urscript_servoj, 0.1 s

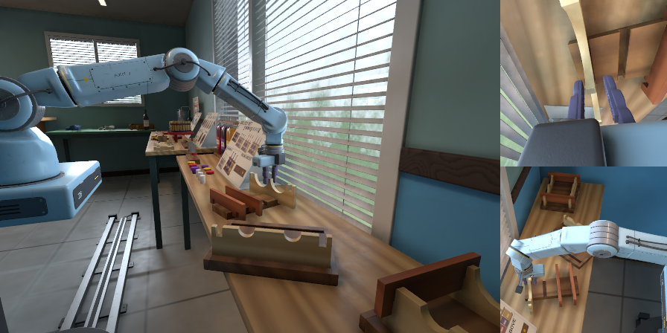R joints -9 70 -17 57 2 65 48, 737 26 799, 0 0 -100, -96 -29 0, 28. Torso joints 531. Camera 376 -738 1025, 33 92 -21, 94 -34 0
servoj([-0.1652, 1.2269, -0.3013, 0.9865, 0.0317, 1.1422, 0.8310])
rq_move(157)
set_torso([0.531])

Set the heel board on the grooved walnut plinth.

servoj([-0.1638, 1.2408, -0.2957, 1.0009, 0.0470, 1.1059, 0.8371])
